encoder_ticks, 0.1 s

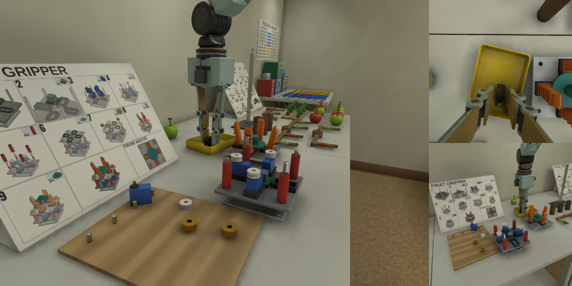R joints 41 67 62 0 52 82, 794 -662 46, 0 0 -100, -84 54 0, 30. Torso joints 158. Base. Camera 758 120 278, 3 -95 -31, -100 -3 2
2514,2807,2750,2049,2636,2977,30,158,0,0,2048

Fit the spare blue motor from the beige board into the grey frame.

2513,2797,2752,2049,2644,2977,30,158,0,0,2048
